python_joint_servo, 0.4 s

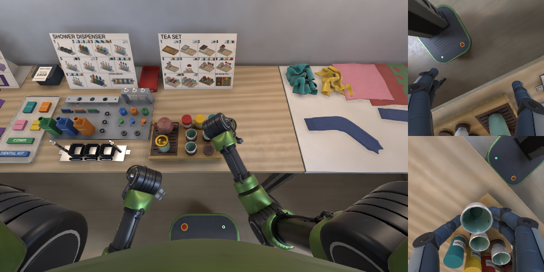R joints -27 2 105 -37 -91 -117, 479 -92 919, 0 -1 -100, -74 67 -1, 42, tips 0 -29 145, 12 30 146, -12 29 146. L joints -17 -33 134 -38 -87 -111, 282 230 917, 0 0 -100, 58 82 0, 126, tips 0 75 145, 12 -74 146, -12 -74 146. Torso joints 707. Base. Head 0 62. Camera 96 0 1694, 47 0 -88, 0 -100 0
right.servo_j([-0.476, 0.034, 1.841, -0.653, -1.584, -2.037])
right.gripper.move(0.042)
right.move_thumb(0.000, -0.029, 0.145)
right.move_index(0.012, 0.030, 0.146)
right.move_middle(-0.012, 0.029, 0.146)
left.servo_j([-0.294, -0.584, 2.338, -0.655, -1.513, -1.933])
left.gripper.move(0.126)
left.move_thumb(0.000, 0.075, 0.145)
left.move_index(0.012, -0.074, 0.146)
left.move_middle(-0.012, -0.074, 0.146)
torso.move(0.707)
base.move(0.000, 0.000, 0.000)
head.move(-0.001, 1.082)

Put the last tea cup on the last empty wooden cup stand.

right.servo_j([-0.628, 0.103, 1.746, -0.683, -1.655, -1.904])
right.gripper.move(0.027)
right.move_thumb(0.000, -0.007, 0.137)
right.move_index(0.012, 0.010, 0.141)
right.move_middle(-0.012, 0.011, 0.142)
left.move_thumb(0.000, 0.076, 0.145)
left.move_index(0.012, -0.074, 0.147)
left.move_middle(-0.012, -0.074, 0.147)
head.move(-0.002, 1.081)
